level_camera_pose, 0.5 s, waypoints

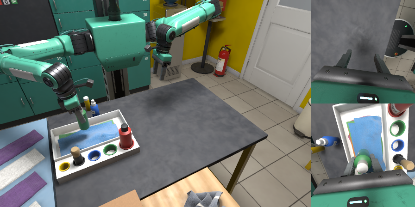R -304 534 596, 15 98 9, 45 1 -89, 41. L 18 484 866, -15 98 -9, -45 1 89, 66. Base. Camera 667, 1 61 79, 100 -1 0
R424634399515598509545501411041 L504621466485598491455501589066 B500500500

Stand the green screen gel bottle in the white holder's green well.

R452636377516598508545500411037 L505621466
